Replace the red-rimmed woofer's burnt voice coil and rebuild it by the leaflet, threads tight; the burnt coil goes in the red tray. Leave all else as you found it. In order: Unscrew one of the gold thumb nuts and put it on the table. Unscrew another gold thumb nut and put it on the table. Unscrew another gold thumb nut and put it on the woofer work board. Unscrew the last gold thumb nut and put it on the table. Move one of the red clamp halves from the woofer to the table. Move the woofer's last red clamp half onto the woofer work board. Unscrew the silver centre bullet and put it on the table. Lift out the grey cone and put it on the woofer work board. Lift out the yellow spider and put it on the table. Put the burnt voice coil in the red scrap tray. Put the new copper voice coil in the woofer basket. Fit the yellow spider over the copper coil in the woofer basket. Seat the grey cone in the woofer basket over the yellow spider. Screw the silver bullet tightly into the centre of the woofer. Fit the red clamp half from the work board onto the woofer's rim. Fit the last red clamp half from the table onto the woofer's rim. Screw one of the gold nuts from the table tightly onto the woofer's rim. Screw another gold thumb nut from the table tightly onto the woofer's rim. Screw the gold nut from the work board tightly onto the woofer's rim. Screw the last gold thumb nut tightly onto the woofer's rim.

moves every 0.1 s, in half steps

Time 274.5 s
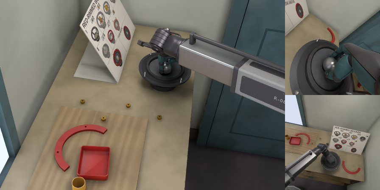C544 R542738542501600499537501593042t515518622i524575623m506575623r492529569l484530560e550684499

R500500500499388502500t502526492i498484497m499486496r500499496l500500498
R498500499499388502500t502524493i498485497m500487496r500499496l500500498
R499500497499388502500t501522494i498486498m500488497r500500496l500501498
R501500498498390504500
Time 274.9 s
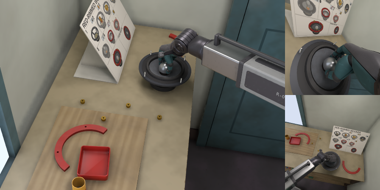C544 R541738542502600500456501590042t515518622i524575623m506575623r492528565l483530557e570684499

R501500498498398504500t501523494i499485498
R501500498499398502500r499501498
R501500498497392501500
R500500500495388502500t502521495
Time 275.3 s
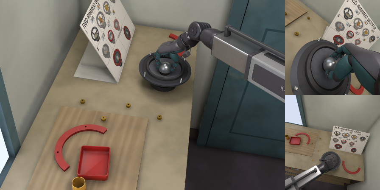C544 R541738542501600501405501532042t514518622i525575623m505575623r492529564l483531557e581684512

R500500500495388502500t502520495i498486498
R500500500497388501500t502519495i498487498m501489497
R500500500497388501500i498488498m501490497
R500500500496388498500t502519495i499489498
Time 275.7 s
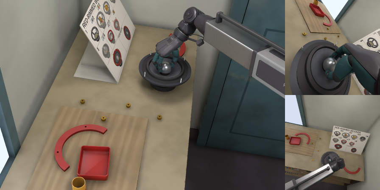C544 R541738542500600501408500460042t515517622i524574623m506575623r492529564l483531557e578684534

R502500501496390498500t502521495i499488498
R502500501496388498500t503525494i498486498m500488497
R501500503496390498500t503528492i498484497m499486496
R499500502497418496500t501514497i499493499m500493498r500500499
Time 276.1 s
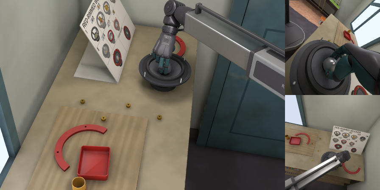C544 R541738542499600500475500403042t516517622i524574623m506575623r492529564l483531557e561685548

R499500502499462497500t500499500i500499500m501500500r500500499
Ri500501500m501501500r499500500
Rt499499500r499500500
Rt499499500i500501500m500501500r500500499
Rt500498500m500501500r500500499
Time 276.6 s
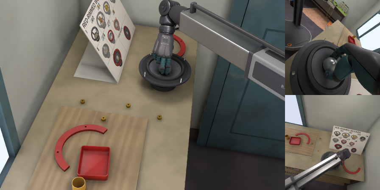C544 R541738542500600500484500401047t515515622i525577623m506577623r492529565l483531557e556685549

Rt500495500i500505500m500505500r500500501l500500501
Ri499508500m500507500r500501507l500500506
Rt500498500i499506500r500501506l500499507
Rm500502500l500501509
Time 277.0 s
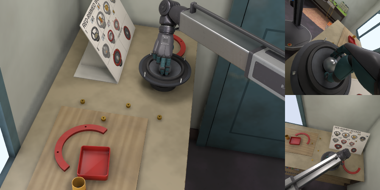C544 R542738542500600500484500401057t515511622i524584623m506584623r492529571l482530562e556685549

R498500499500528500500i500499500r500501503l500501505
R498500499500574500500i500499500r500501503l500501505
R501498498500602500500r499501503l500501504
R501498498502610501500r499501503l500501502
